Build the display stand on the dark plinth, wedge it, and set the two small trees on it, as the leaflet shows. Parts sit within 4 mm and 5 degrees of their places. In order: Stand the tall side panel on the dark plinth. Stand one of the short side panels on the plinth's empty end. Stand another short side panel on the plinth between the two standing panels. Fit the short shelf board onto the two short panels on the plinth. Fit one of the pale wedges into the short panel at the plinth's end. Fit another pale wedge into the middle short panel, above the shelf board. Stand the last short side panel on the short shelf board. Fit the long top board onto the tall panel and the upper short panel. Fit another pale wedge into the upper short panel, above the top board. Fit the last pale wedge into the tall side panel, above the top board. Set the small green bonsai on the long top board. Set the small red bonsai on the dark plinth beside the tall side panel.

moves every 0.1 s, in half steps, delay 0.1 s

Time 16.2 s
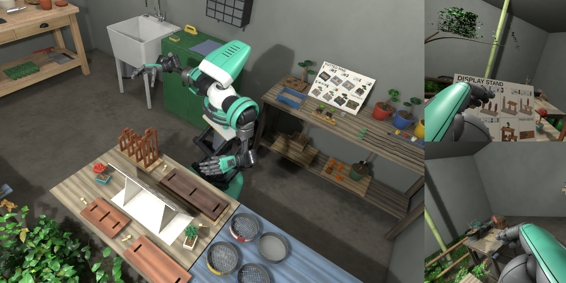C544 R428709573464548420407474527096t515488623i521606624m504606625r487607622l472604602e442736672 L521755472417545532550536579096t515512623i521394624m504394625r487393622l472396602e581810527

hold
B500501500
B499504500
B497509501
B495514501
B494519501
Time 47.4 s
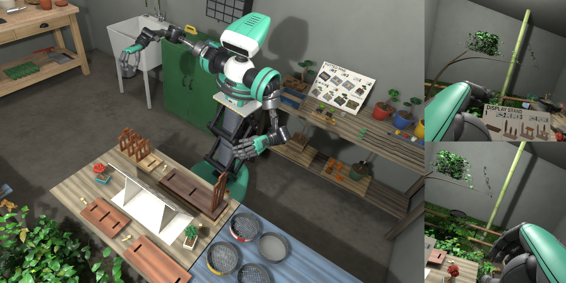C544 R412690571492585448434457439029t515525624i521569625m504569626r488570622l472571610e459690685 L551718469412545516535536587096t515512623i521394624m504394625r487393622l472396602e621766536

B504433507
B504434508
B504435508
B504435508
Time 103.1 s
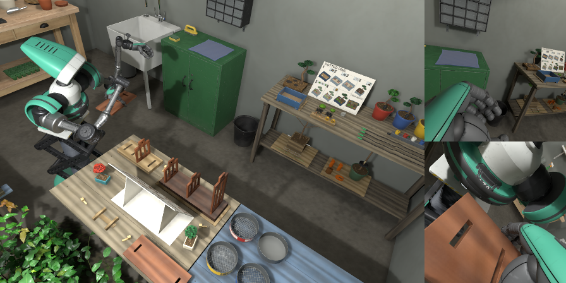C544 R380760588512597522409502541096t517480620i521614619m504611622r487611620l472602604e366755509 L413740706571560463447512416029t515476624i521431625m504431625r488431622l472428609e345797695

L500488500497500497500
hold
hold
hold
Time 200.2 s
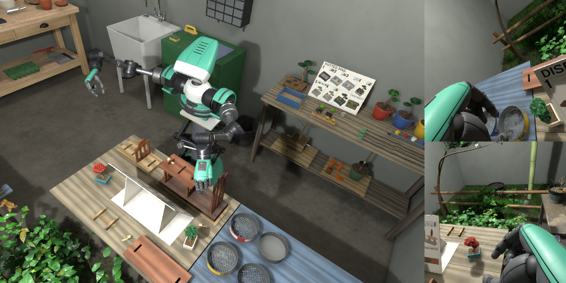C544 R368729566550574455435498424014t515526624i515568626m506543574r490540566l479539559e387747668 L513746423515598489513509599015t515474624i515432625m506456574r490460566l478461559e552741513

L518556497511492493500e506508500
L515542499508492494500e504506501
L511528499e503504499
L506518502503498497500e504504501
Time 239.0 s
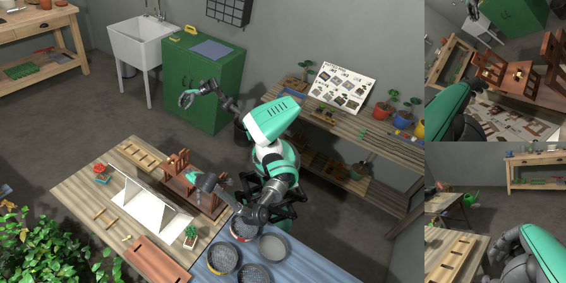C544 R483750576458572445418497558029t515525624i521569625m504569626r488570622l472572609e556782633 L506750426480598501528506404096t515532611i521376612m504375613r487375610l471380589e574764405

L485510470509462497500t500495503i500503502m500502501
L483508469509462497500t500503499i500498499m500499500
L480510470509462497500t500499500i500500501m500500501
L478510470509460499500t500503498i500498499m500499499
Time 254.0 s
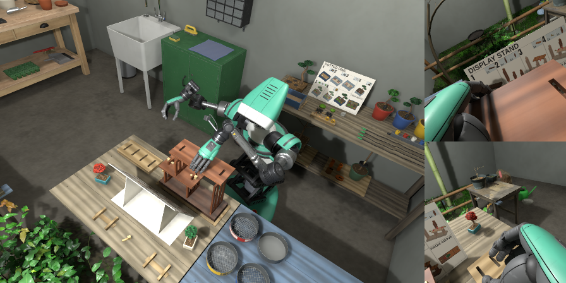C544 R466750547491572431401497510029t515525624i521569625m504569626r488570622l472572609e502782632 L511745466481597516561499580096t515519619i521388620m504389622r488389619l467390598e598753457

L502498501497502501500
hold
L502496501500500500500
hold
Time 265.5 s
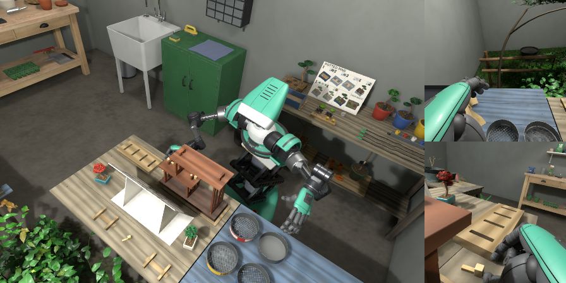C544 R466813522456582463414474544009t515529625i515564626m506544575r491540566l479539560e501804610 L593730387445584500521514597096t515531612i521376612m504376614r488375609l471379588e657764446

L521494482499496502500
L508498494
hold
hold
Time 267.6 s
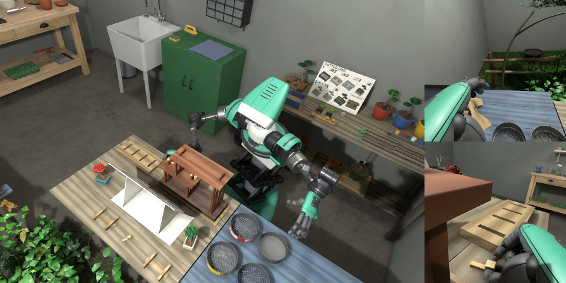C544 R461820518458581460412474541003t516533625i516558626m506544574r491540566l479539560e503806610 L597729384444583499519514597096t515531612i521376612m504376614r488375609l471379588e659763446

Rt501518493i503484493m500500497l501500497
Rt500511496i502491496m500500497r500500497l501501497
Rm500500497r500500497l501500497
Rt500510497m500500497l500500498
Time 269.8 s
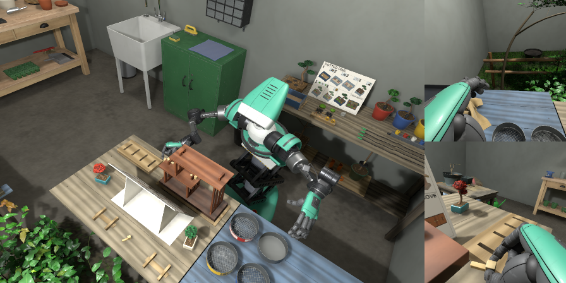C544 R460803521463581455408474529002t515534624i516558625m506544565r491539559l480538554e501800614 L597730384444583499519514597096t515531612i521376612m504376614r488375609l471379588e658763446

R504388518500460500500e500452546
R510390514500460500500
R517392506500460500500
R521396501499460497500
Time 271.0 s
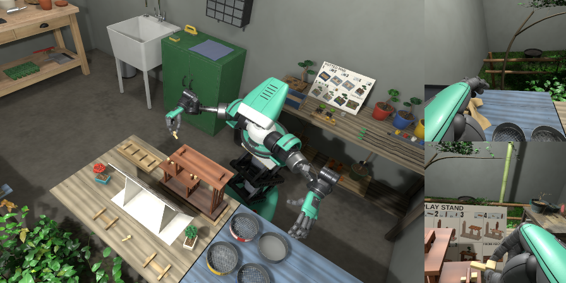C544 R476746514508582444417474450002t515534624i516558625m506544565r491539559l480538554e496779612 L597729384444583499519514597096t515531612i521376612m504376614r488375609l471379588e658763446

R512470432498462499500
R503486427498462499500
R491506425498464499500
R483518431500470500500
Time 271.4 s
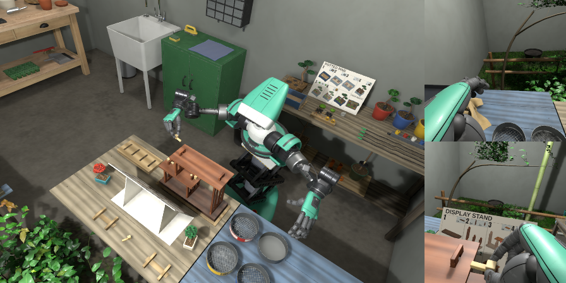C544 R478741501524582448434475430002t515534624i516558625m506544565r491539559l480538554e495774597 L597729384444583499519514597096t515531612i521376612m504376614r488375609l471379588e658763446

R488530448500480500500
R501534466
R505524485497498501500
hold
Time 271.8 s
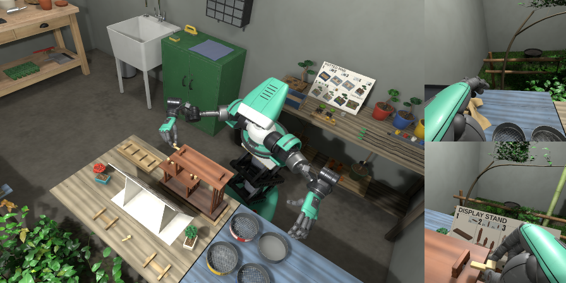C544 R477747491530582452443475422002t515534624i516558625m506544565r491539559l480538554e496775588 L597730384444583499519514597096t515531612i521376612m504376614r488375609l471379588e658763446

hold
R501500503
hold
hold
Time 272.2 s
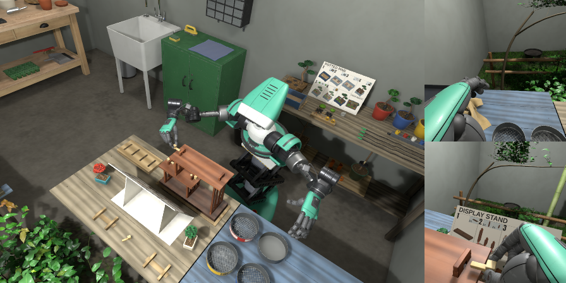C544 R477747491530582451443474422002t515534624i516558625m506544565r491539559l480538554e496776588 L597729384444583499519514597096t515531612i521376612m504376614r488375609l471379588e658763446

R500500500503502497500
R503502499504504493500
R505504497508504490500
R505504497508504490500
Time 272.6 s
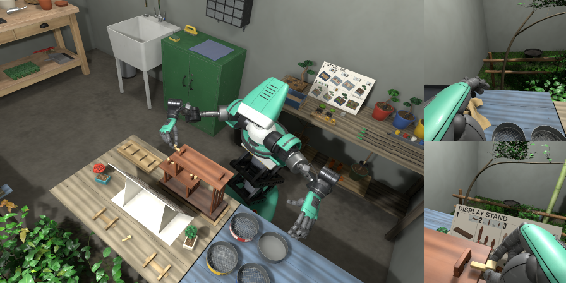C544 R477748491532582452441477423002t515534624i516558625m506544565r491539559l480538554e496776588 L597729384444583499519514597096t515531612i521376612m504376614r488375609l471379588e658763446

R503504497508504490500
R503504497505504491500
R508502496504502495500
R511500493
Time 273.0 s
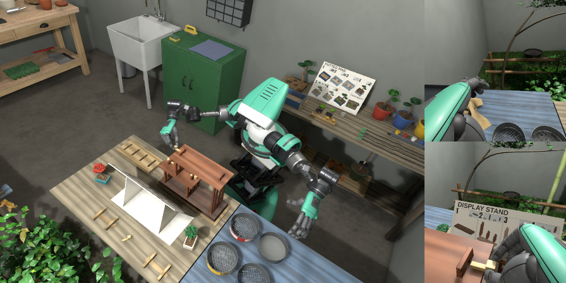C544 R478749490536582455438485423002t515534624i516558625m506544565r491539559l480538554e497775586 L597729384444583499519514597096t515531612i521376612m504376614r488375609l471379588e658763446

R513500492
R511500491
hold
hold
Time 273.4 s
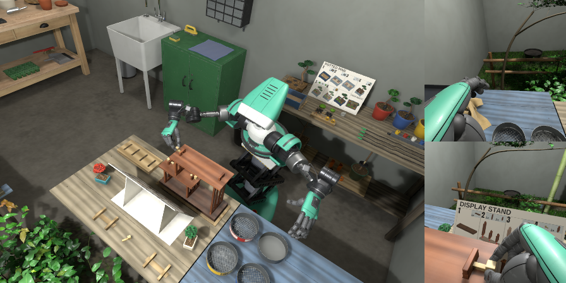C544 R480749488536582455438486423002t515534624i516558625m506544565r491539559l480538554e497774585 L597729384444583499519514597096t515531612i521376612m504376614r488375609l471379588e658763446

R502498501
hold
hold
hold
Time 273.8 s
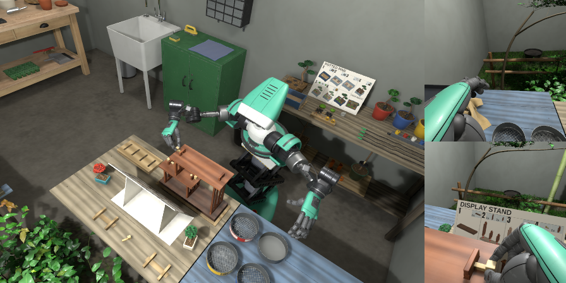C544 R481749488536582455438486423002t515534624i516558625m506544565r491539559l480538554e497774585 L597729384444583499519514597096t515531612i521376612m504376614r488375609l471379588e658763446

R508500494
R516500489
R521500486e501496498
R519498487
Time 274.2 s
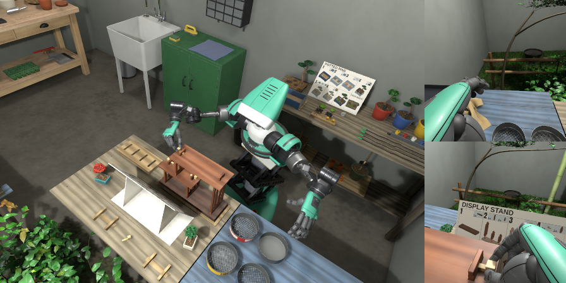C544 R483749487536582455438485423002t515534624i516558625m506544565r491539559l480538554e497774584 L597729384444583499519514597096t515531612i521376612m504376614r488375609l471379588e658763446

R511498493
R505498497
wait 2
Rt501505499i501495499l500499500
Rt500499500i500499500l500500501
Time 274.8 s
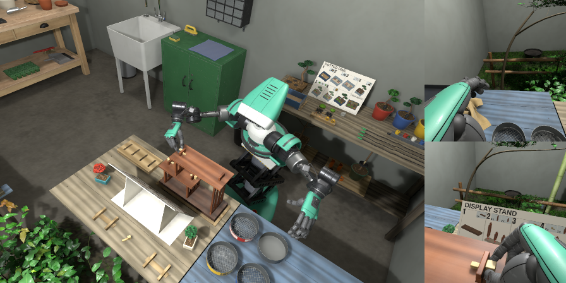C544 R485749485536582455438486423002t515534624i516558625m506544565r491539559l480538554e497774584 L597729384444583499519514597096t515531612i521376612m504376614r488375609l471379588e658763446

Ri500501500l500501500
Rt500499500i500502500l500501500
Rt500499500i500502500
Rt500498500i499503500
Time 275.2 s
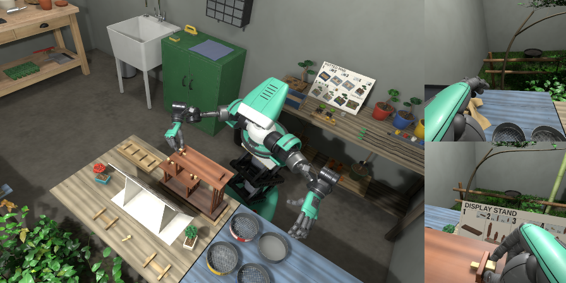C544 R485749485536582455438486423005t515532624i516559626m506544565r491540559l479539554e497774584 L597729384444583499519514597096t515531612i521376612m504376614r488375609l471379588e658763446

Rt500495500i499506500m500500502r500500502l500500502
Rt500496500m500501504
Rm500500504r499501504
Rm500501504r499501504l500500502
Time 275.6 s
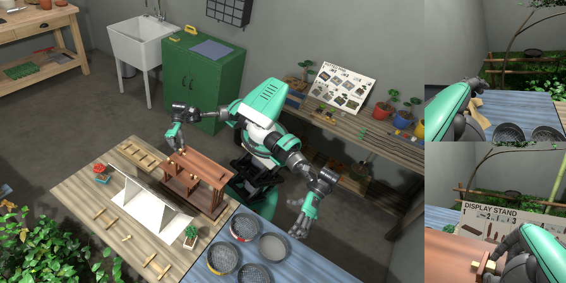C544 R485749485536582455438486423012t515528624i515565626m507544567r491540560l479539555e497774584 L597729384444583499519514597096t515531612i521376612m504376614r488375609l471379588e658763446

Rm500500502
Rm500500502r500500502l501500502
Rm500500502r500500502l501500502
Rr500500502
R496488507m500500502
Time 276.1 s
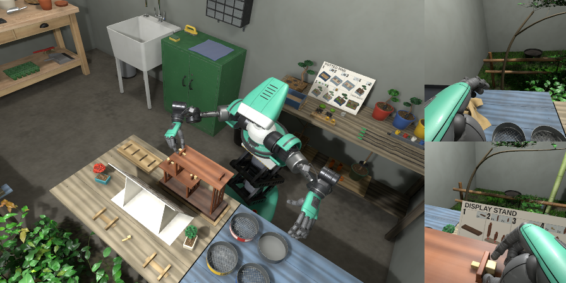C544 R485749485536582455438486423013t515527624i515566626m507544572r490540565l479539559e497774584 L597729384444583499519514597096t515531612i521376612m504376614r488375609l471379588e658763446

R488470517
R485448520l500500501
R486436516m500499501
R492434510
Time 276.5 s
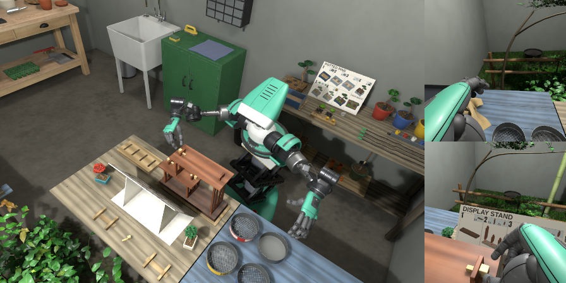C544 R482742488536582455438486423013t515527624i515566626m507544573r490540566l479539559e498770584 L597729384444583499519514597096t515531612i521376612m504376614r488375609l471379588e658763446

R499444504
R500462500
R500482500
hold
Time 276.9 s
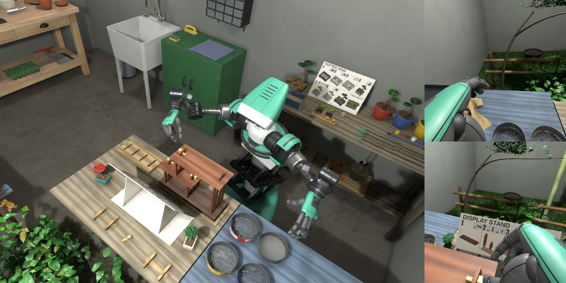C544 R482732489536582455438486423013t515527624i515566626m507543574r490540566l479539560e500762580 L597729384444583499519514597096t515531612i521376612m504376614r488375609l471379588e658763446

hold
hold
B501498500
B502494502
R499500502 B505487504
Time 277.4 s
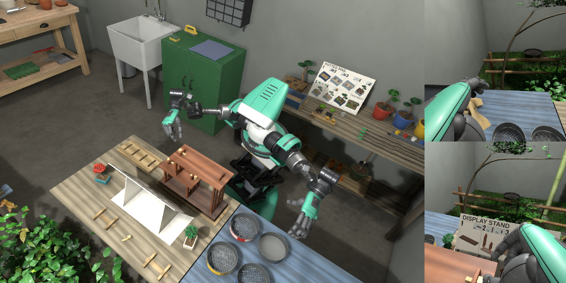C544 R482732489536582455438485423013t515527624i515566626m507543574r490540566l479539560e500761580 L597730384444583499519514597096t515531612i521376612m504376614r488375609l471379588e658763446

B508479507
B511471509
B514464511
B516457512
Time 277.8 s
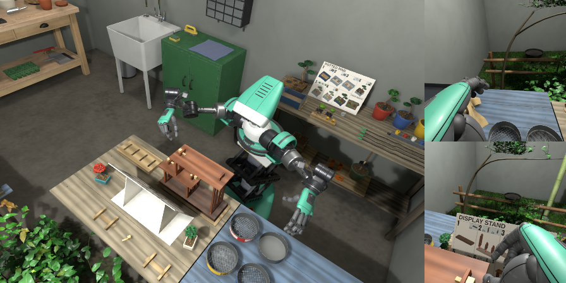C544 R475732491537582456439486422013t515527624i515566626m507543574r490540566l479539560e492761582 L592730388444583498517514598096t515531612i521376612m504376614r488375609l471379588e653763451

B519452514
B521447516
B523442518
B524438519
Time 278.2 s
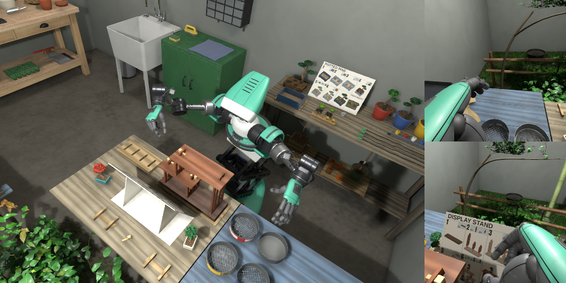C544 R460732496539582458443485419013t515527624i515566626m507543574r490540566l479539560e474761587 L581729398444583495513514598096t515531612i521376612m504376614r488375609l471379588e640763462

B525434520
B527432521
B528430522
B528429522
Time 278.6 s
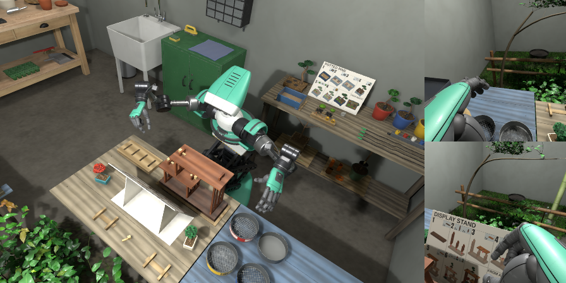C544 R439732501541582460447485416013t515527624i515566626m507543574r490540566l479539560e449761593 L566729411445583492507514599096t515531612i521376612m504376614r488375609l471379588e622763478

B528428521
B528429521
B528430521
B526432521
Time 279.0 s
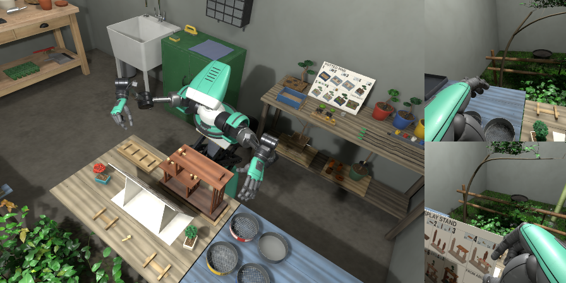C544 R416732506544582463453485413013t515527624i515566626m507543574r490540566l479539560e421761598 L548729423445583489501514599096t515531612i521376612m504376614r488375609l471379588e600763493

B525435520
B524440519
B522444517
B520449515
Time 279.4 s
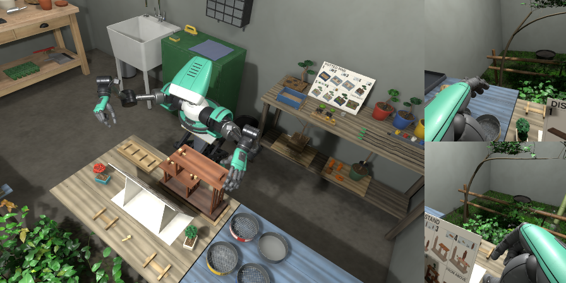C544 R396732508546582465458485411013t515527624i515566626m507543574r490540566l479539560e395761601 L533729433446583486496514599096t515531612i521376612m504376614r488375609l471379588e580763506

B518454514
B516460512
B512466510
B510474508
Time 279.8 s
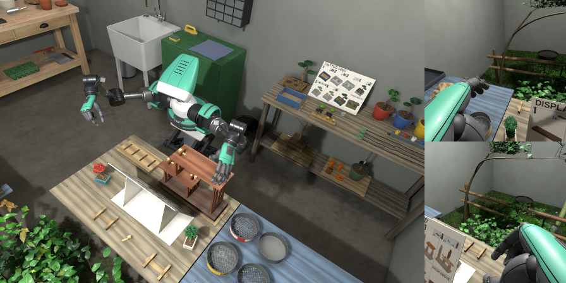C544 R382732509547582467461486409013t515527624i515566626m507543574r490540566l479539560e376761601 L521729439447583484492514599096t515531612i521376612m504376614r488375609l471379588e565763515

B507481506
B504489504
B501495502
B500497503
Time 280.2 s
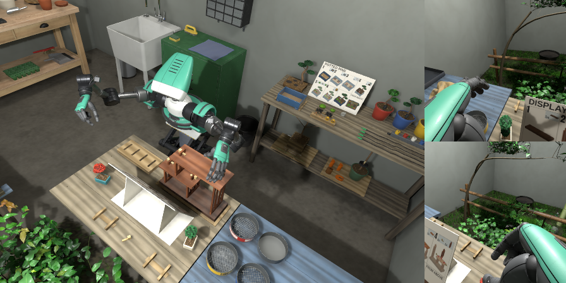C544 R376732509548582468462486408013t515527624i515566626m507543574r490540566l479539560e368761602 L517729441447583483490514599096t515531612i521376612m504376614r488375609l471379588e558763519

B499494508
B498489514
B498485520
B497481525
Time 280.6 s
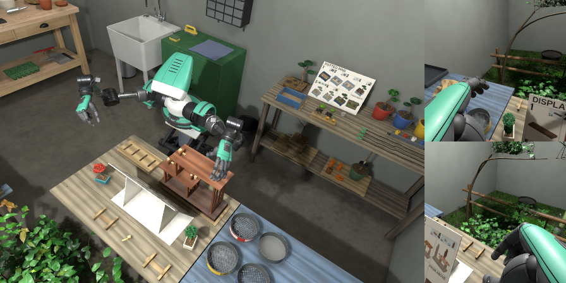C544 R378732508548582469465486407013t515527624i515566626m507543574r490540566l479539560e367761601 L521730444447583482488514598096t515531612i521376612m504376614r488375609l471379588e559763522

B496477531
B496473536
B496469541
B495465546
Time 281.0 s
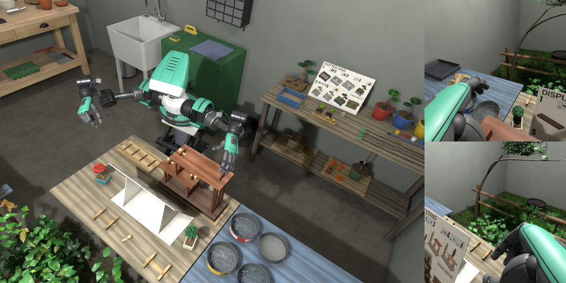C544 R383732506551582473473486405013t515527624i515566626m507543574r490540566l479539560e363761597 L530730455449583477479514597096t515531612i521376612m504376614r488375609l471379588e561763534

B494462551
B495459556
B495455561
B494451565
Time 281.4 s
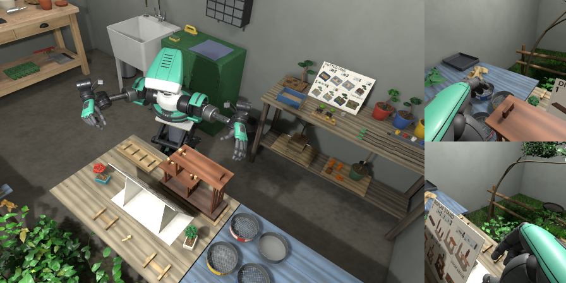C544 R390732502554582481488485402013t515527624i515566626m507543574r490540566l479539560e358761590 L543729474453583469465514592096t515531612i521376612m504376614r488375609l471379588e562763556

B493449568
B494446572
B494444576
B494441579
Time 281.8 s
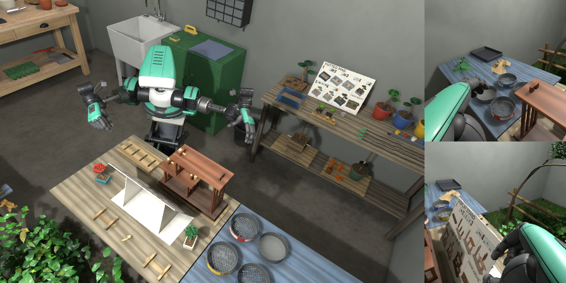C544 R400732500557582492507485401013t515527624i515566626m507543574r490540566l479539560e352761580 L557729502460583461447514584096t515531612i521376612m504376614r488375609l471379588e559763585

B493439581
B493437584
B493435586
B493434588
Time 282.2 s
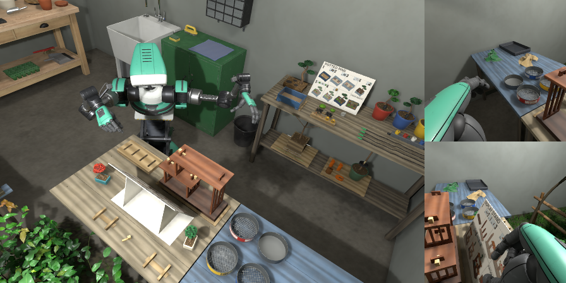C544 R413732499557582506530486406013t515527624i515566626m507543574r490540566l479539560e347761566 L565729537470583453429514569096t515531612i521376612m504376614r488375609l471379588e548763618

B493433590
B493432591
B493431592
B493431592
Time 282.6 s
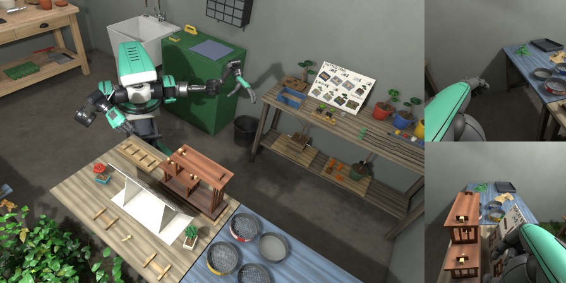C544 R427732502554582520553486416013t515527624i515566626m507543574r490540566l479539560e346761550 L564730577483583447414514549096t515531612i521376612m504376614r488375609l471379588e528763651

B494431592
B494431592
B493431592
B493432591
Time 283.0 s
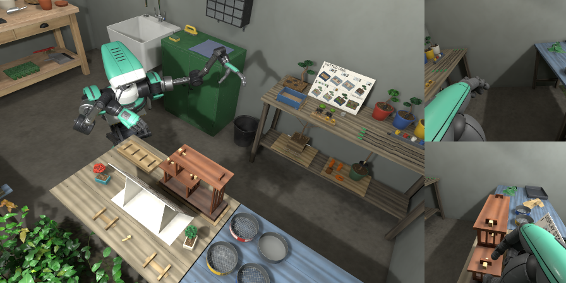C544 R440732508547582533573486433013t515527624i515566626m507543574r490540566l479539560e350761533 L553729616498583444404514525096t515531612i521376612m504376614r488375609l471379588e499763678

B493433590
B493434588
B493435586
B493437584
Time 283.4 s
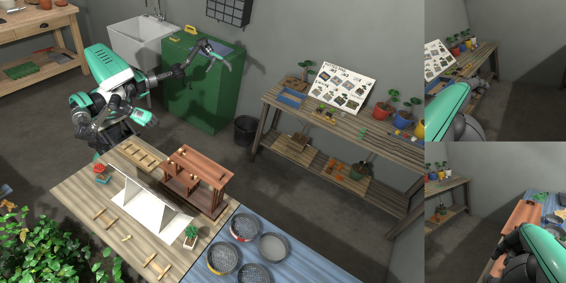C544 R451732517537582544587486453013t515527624i515566626m507543574r490540566l479539560e357761519 L532729650512583445401514500096t515531612i521376612m504376614r488375609l471379588e464763697

B494439582
B494441578
B494443575
B493446572
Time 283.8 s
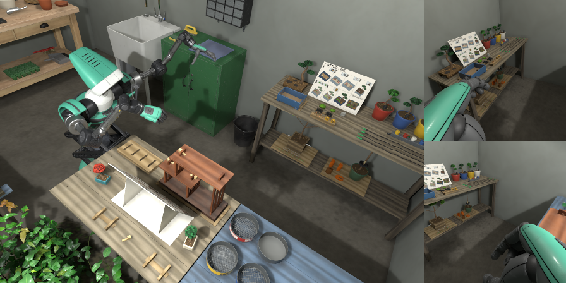C544 R458732527526582551596486475013t515527624i515566626m507543574r490540566l479539560e367761507 L508729675524583449404514478096t515531612i521376612m504376614r488375609l471379588e430763705

B493449569
B494452564
B495455560
B495459555
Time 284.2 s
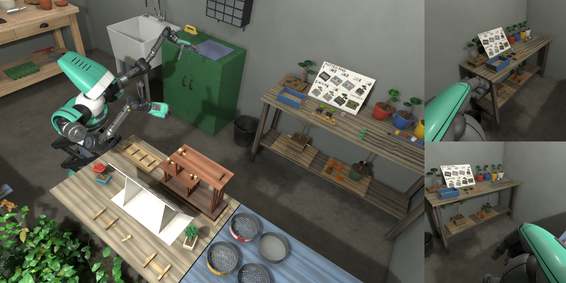C544 R462732537516582555599485493013t515527624i515566626m507543574r490540566l479539560e376761500 L482729692533583455410514460096t515531612i521376612m504376614r488375609l471379588e400763706

B495462551
B495466546
B495469542
B496473536
